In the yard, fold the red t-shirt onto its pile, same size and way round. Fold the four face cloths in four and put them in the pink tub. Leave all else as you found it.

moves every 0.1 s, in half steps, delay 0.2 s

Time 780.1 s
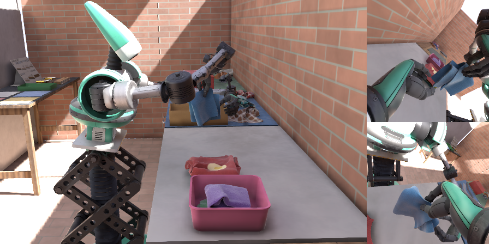C515 R520575642498600503428496570001t521534625i521552626m508550626r487547622l473549609e495554564 L543595667429521433431500572030t515476625i521431625m504431625r488430622l472428609e478586731

L495502494
L489504486e488516503
L481506478e485524505
L479506475e484526503
L478506473e484526503
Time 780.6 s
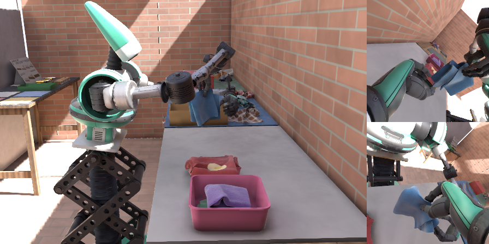C515 R520575642498600503428496570001t521534625i521552626m508550626r487547622l473549609e495554564 L542595666429522433431500572030t515476625i521431625m504431625r488430622l472428609e477587732

L477508471498500501500
L474510470
L477508471
L478506473
L480506477
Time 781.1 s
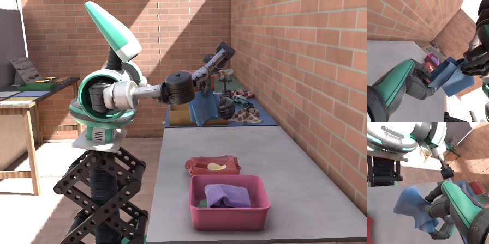C515 R520575642498600503428496570001t521534625i521552626m508550626r487547622l473549609e495554564 L536598658429521433431500572030t515476625i521431625m504431625r488430622l472428609e473593733

L485504483
L489504487
L495502494
L496500497
hold
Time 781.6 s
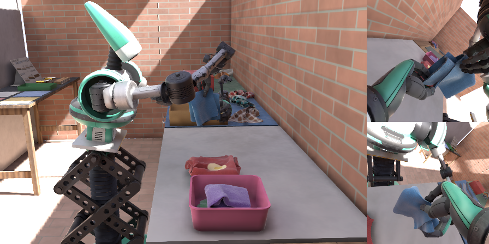C515 R520575642498600503428496570001t521534625i521552626m508550626r487547622l473549609e495554564 L532599653429521432431500572030t515476625i521431625m504431625r488430622l472428609e471595734

hold
Lt500497500i500503500m500503500r500503500l500503500
Lt500495500i500505500m500505500r500505500l500505500
Lt500495500i500505500m500505500r500505500l500505500
Lt500495500i500505500m500505500r500505500l500505500
Lt500495500i500505500m500505500r500505500l500505500
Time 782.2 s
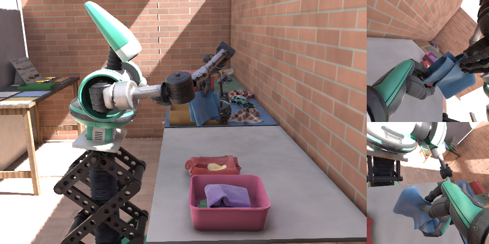C515 R520575642498600503428496570001t521534625i521552626m508550626r487547622l473549609e495554564 L531599653429521432431500572025t515473625i521433625m504433625r488432622l472431609e471595734

Lt500496500i500505500m500505500r500506500l500505500
Lt500495500i500506500m500505500r500506500l500505500
Lt500495500i500506500m500505500r500506500l500505500
Lt500495500i500506500m500506500r500506500l500505500
Lt500495500i500506500m500506500r500506500l501505500
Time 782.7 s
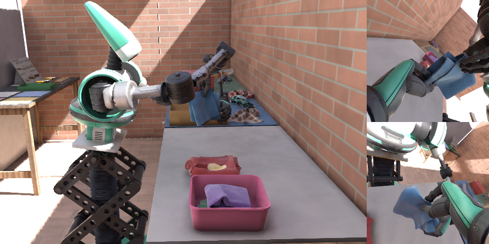C515 R520575642498600503428496570001t521534625i521552626m508550626r487547622l473549609e495554564 L531599653429521432431500572010t515466625i521441626m504441626r488441622l472439609e471595734

Lt500495500i500506500m500506500r500506500l501505500
Lt500494500i500507499m500506500r500506500l500505500
Lt500491499i500507498m500506499l500505500
Lt500489496i499508497m501504498r500503499l500505500
Lt502474490i498516494m501508496
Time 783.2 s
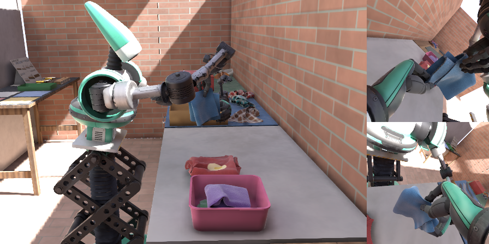C515 R520575642498600503428496570001t521534625i521552626m508550626r487547622l473549609e495554564 L531599653429521432431500572000t515463626i521447626m504448627r488450622l472447609e471595734

Lt504462480i497523489m501511493
Lt505458477i497525488m501512493
hold
hold
hold
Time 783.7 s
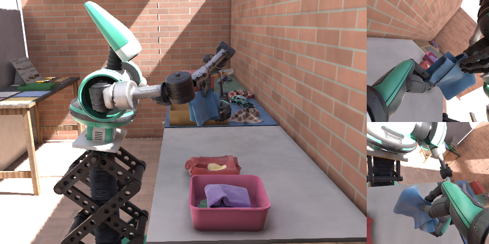C515 R520575642498600503428496570001t521534625i521552626m508550626r487547622l473549609e495554564 L531599653429521432431500572000t516460625i522448626m502453625r488453621l472452609e471595734

hold
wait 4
R497496499 L501494502497498493500
R497494499 L502488504492498484500
R500490500500502500500 L502484504487496477500
R500488500500504500500 L502480504484496472500
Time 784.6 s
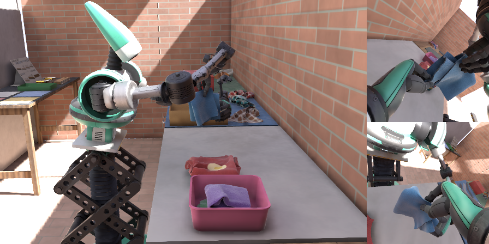C515 R519574642498600503428496570001t521534625i521552626m508550626r487547622l473549609e495554564 L531599653430522432431504572000t516461625i522449626m505452625r488453621l472452609e471595734

R500486500 L503478505483496470500
R498486501500502500500 L503476505482494469500
R498486501500504500500 L503478505480494468500
R498486501 L502478508480494468500e486524494
R499486498500504500500 L501476506480492468500e487526491
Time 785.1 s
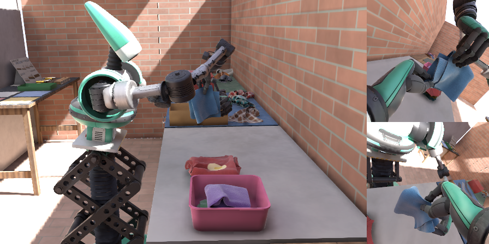C515 R519571642497600503430496572002t521534625i521552626m508550626r487547622l473549609e495552564 L533593654440529425432532566000t516460625i522449626m505452625r488453621l472452609e468598735

R499486498 L501478506482492469500
R500488500500504500500 L502480504484492472500e489524487
R500490500 L502484504486492476500e489530483
R500492500 L500488504489494481500
R499494498 L500490504491496486500
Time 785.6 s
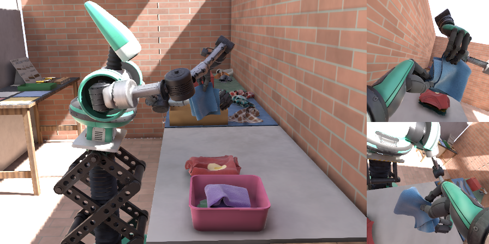C515 R519568642498600503433496574002t521534625i521552626m508550626r487547622l473549609e495551563 L534588655454531417441559555000t517460625i522449626m505452625r488453621l472452609e465603733

L501492502494498492500
hold
R500498500
R500498500500502500500
hold
hold
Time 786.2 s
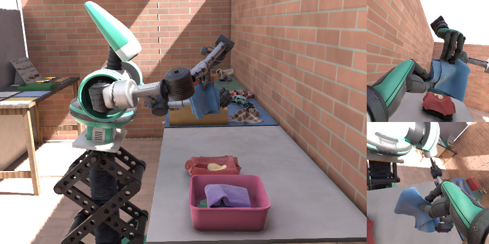C515 R519567642498600503433496574002t521534625i521552626m508550626r487547622l473549609e495550564 L534586656459530414445567550000t517460625i522448626m505452625r488453621l472452609e464607731

hold
Rt498529487i498485493m497493495r500506501l498505501
Rt495507496i500504499m496509499r500513501l498516501
Rt494488500i501519500m497522500r499522500l499525500
Rt495483500i502518499m498522500r500524500l501520499
Rt496481501i501518498m499517500r501514499
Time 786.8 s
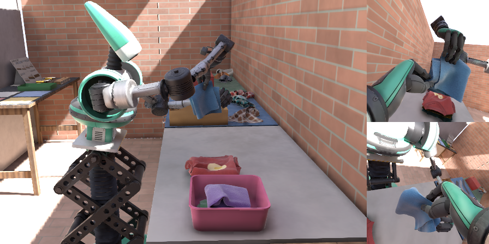C515 R519567642498600503434496575006t519536624i520557627m505556625r487556622l471559610e495550563 L534587656459530414445567550000t517460625i522448626m505452625r488453621l472452609e464607731

Rt499491500i500508499m500506499r501507499l501505499
Rt500498500i500502500m500501500
Rr500501500
hold
Rt500501500
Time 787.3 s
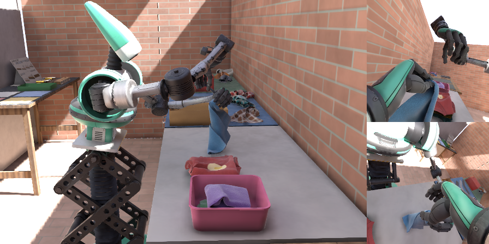C515 R520567642498600503434496575042t515518624i521575625m504575625r488575621l472576609e495550563 L534587656459530414445567550000t517460625i522448626m505452625r488453621l472452609e464607731

R497494495500506500500 L503490507502494495500
R496486487501512502500 L508482516502486490500
R495476480501520502500 L511472523504478485500
R495472476499526503500 L513468527505474482500
R496474473498530505500e484486459 L515462531506470481500
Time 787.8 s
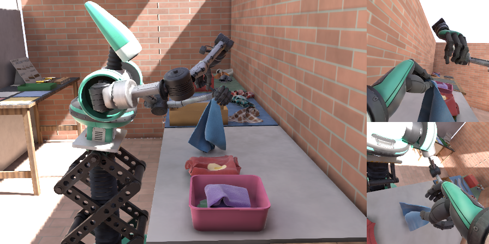C515 R519565641497600503438496578040t515519624i521575625m504575625r488575622l472577609e494550561 L536584658466533412445569547000t517460625i522448626m505452625r488453621l472452609e463606732

R496478473499530507500 L515462531509468482500
R498484474499532507500 L516462528511468486500
R499490476498534505500 L512462525512468488500
R501498475499534507500 L510462524514468491500
R502500477498534510500 L509462522514468493500
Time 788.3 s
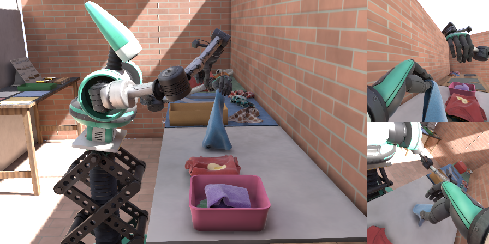C515 R518560634493600503462494592040t515519624i521575625m504575625r488575622l472577609e490548551 L541575665496543410444574538000t517460625i522448626m505452625r488453621l472452609e457603740

R503502479499534512500 L510462520513468496500e473444544
R503502479499534512500 L510462520514468497500e473434544
R505502478499536512500 L508462521517468498500
R506502479500536513500 L506462517518468500500
R506502479501536515500e477498467 L508462516519470502500
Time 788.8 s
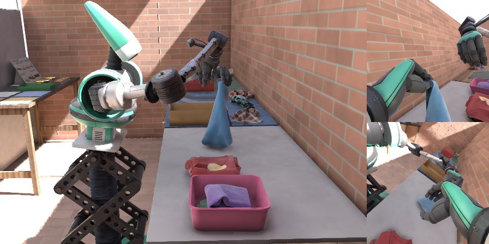C515 R519560628485599505493494600040t515519624i521575625m504575625r488575622l472577609e486548542 L545566671524554419438572530000t517460625i522448626m505452625r488453621l472452609e450591751

R507504479503536516500 L508464516517470503500
R508504480503536516500 L508464516517472503500
R508504480505536515500 L507466514518472505500
R507504483505536515500 L507466514516472506500
R507504483507536514500 L506468513516472506500
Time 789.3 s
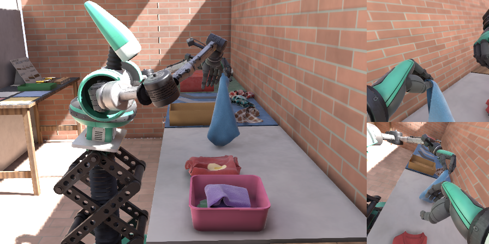C515 R520561623474596514526493596040t515519624i521575625m504575625r488575622l472577609e481549534 L547557676541566438429567524000t516459625i522448626m505452625r488453621l472452609e446573757

R507506483507536514500 L508470512517474507500
R507506483509536514500 L508470512517474507500
R506506486509534514500e470502470 L507472510514474506500
R507508488510534511500e468498471 L504474509514476506500
R507508488510534511500e468506471 L504474509513478509500
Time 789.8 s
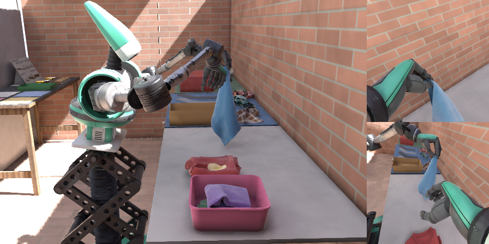C515 R522562620469590530557493582040t515519624i521575625m504575625r488575622l472577609e474551526 L549550680549577459421559515000t516459625i522448626m505452625r488453621l472452609e452570755

R507510488512534510500e469508473 L506474508514478511500
R510512488514534511500 L508476507514478511500
R510516488513536509500 L506478508514480511500
R510518488513536509500 L506478508512480512500
R510518488515534508500 L505478506511480514500
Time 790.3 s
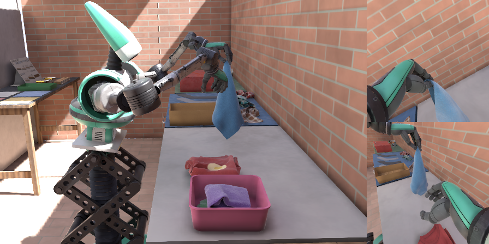C515 R525565617472583548580492560040t515519624i521575625m504575625r488575622l472577609e466552519 L551544683549585478414551505000t516459625i522448626m505452625r488453621l472452609e462567750

R511520490515534508500 L505480506511480514500
R513520489516534506500 L505480506511482514500
R512522492515534504500 L505480506510482515500
R513522494517534503500 L505482506510482515500
R511520495517532503500 L504484505507484514500
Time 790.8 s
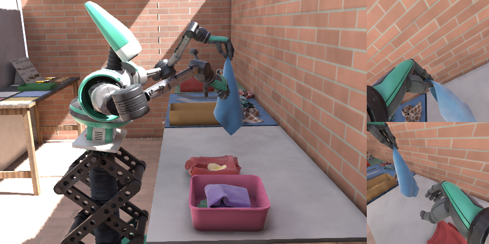C515 R528570615485574566595492531040t515519624i521575625m504575625r488575622l472577609e458555514 L552539686540592495408540494000t516459625i522448626m505452625r488453621l472452609e472560743

R509518496514528502500 L504488503507488514500
R507516497512522501500 L504490503505490511500
R506512499509516500500 L503492501503492507500
L501494502
L500498500501498502500
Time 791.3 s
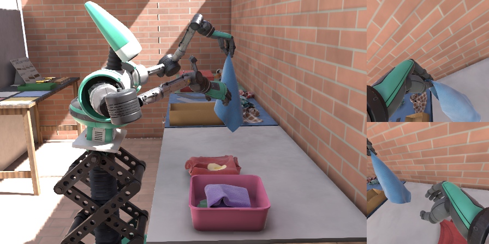C515 R531574614501565576599491506040t515519624i521575625m504575625r488575622l472577609e453558511 L553536687529596504406529485000t516459625i522448626m505452625r488453621l472452609e479553735

R500500500 L498500501
hold
hold
hold
hold
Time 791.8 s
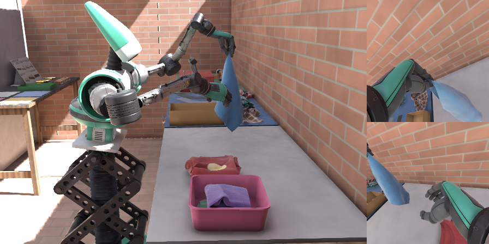C515 R532575614503564577600491504040t515519624i521575625m504575625r488575622l472577609e453558511 L553536687528596505405528483000t516459625i522448626m505452625r488453621l472452609e479552734

hold
hold
hold
hold
hold
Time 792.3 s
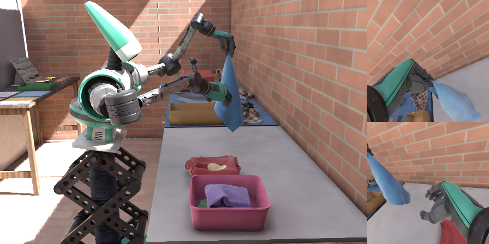C515 R532575614503564577600491504040t515519624i521575625m504575625r488575622l472577609e453558511 L553536687528596505405528483000t516459625i522448626m505452625r488453621l472452609e479552734

hold
hold
hold
hold
hold
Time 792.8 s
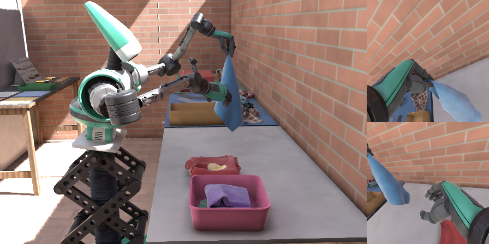C515 R532575614503564577600491504040t515519624i521575625m504575625r488575622l472577609e453558511 L553536687528596505405528483000t516459625i522448626m505452625r488453621l472452609e479552734

hold
hold
hold
hold
hold
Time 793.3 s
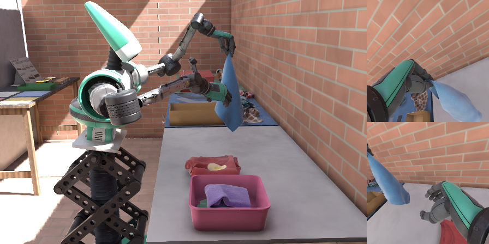C515 R532575614503564577600491504040t515519624i521575625m504575625r488575622l472577609e453558511 L553536687528596505405528483000t516459625i522448626m505452625r488453621l472452609e479552734

hold
hold
hold
L502498499507504501500e496490502
L501498497517510503500
L501498497524514504500
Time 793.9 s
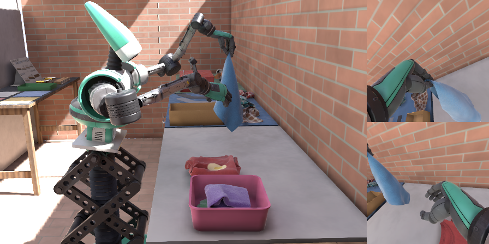C515 R532575614503564577600491504040t515519624i521575625m504575625r488575622l472577609e453558511 L553536687528596505405528483000t516459625i522448626m505452625r488453621l472452609e479552734

L502500495529516504500
L502500495533518504500
L502500495535520503500
L502500495534522501500
L502500495534522501500
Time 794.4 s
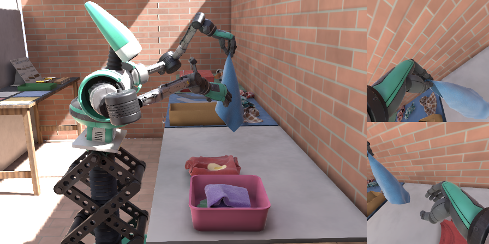C515 R532575614503564577600491504040t515519624i521575625m504575625r488575622l472577609e453558511 L554536687526594523404527501000t516459625i522448626m505452625r488453621l472452609e480549733

L502502495533522499500
L500502496531522500500
L500502496530522499500
L500502496530522497500
L498502496530522497500
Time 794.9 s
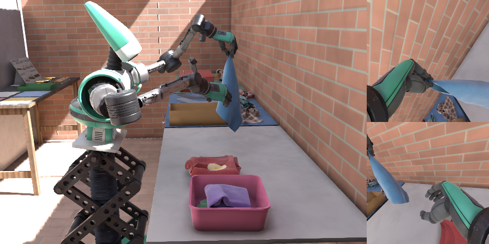C515 R532575614503564577600491504040t515519624i521575625m504575625r488575622l472577609e453558511 L555536687532584544406521527000t516459625i522448626m505452625r488453621l472452609e480548732

L498502496528524498500
L499502498526524498500
L499502498525524497500
L499502498525524497500e485502519
L497502499523526498500
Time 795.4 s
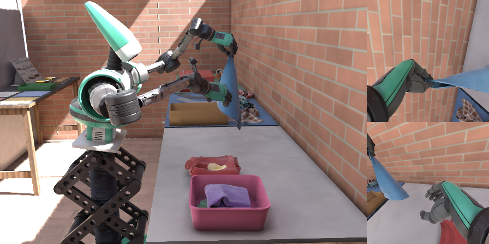C515 R532575614503564577600491504040t515519624i521575625m504575625r488575622l472577609e453558511 L555536686544569557415513551000t516459625i522448626m505451625r488453621l472452609e478548734

L497500499521526497500
L498502501519526498500
L500500500519526498500
L500500500517526498500
L499502498517526498500
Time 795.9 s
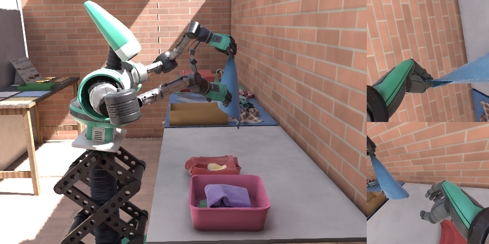C515 R532575614503564577600491504040t515519624i521575625m504575625r488575622l472577609e453558511 L555536686559556558429503570000t516458625i522448626m505451625r488453621l472452609e475550739

L498502501519526498500
L498502501520526499500
L498500501520526499500
L498500501522526500500
L499500503522526500500
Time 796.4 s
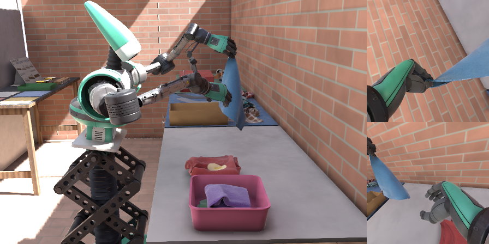C515 R532575614503564577600491504040t515519624i521575625m504575625r488575622l472577609e453558511 L556536686573545551447491584000t516458625i522448626m505452625r488453621l472452609e471552743

L500500500524528499500
L498502501524528499500
L499502503524526499500
L499502503526526498500
L500500500528528498500t504462479
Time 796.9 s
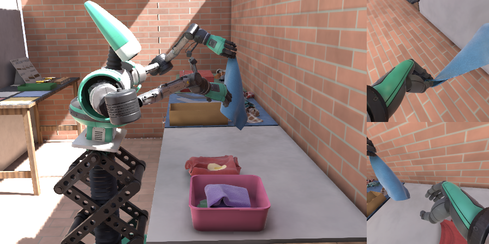C515 R532575614503564577600491504040t515519624i521575625m504575625r488575622l472577609e453558511 L556536685584535541468472591000t516458625i522447626m505452625r488453621l472452609e468553745

L501500502528528498500
L499500503528526498500e490494507
L499502503529526499500
L498500501530526499500
L500500500530526497500
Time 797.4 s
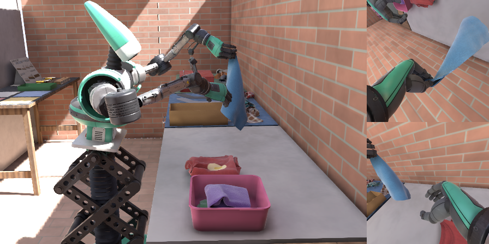C515 R532575614503564577600491504040t515519624i521575625m504575625r488575622l472577609e453558511 L556536685593525527489450586000t517457625i522447627m505451625r488453621l472452609e466553747

L499500503531524496500
L499500503531524496500
L501500502530520497500
L500500500525518497500
L500500500519514498500
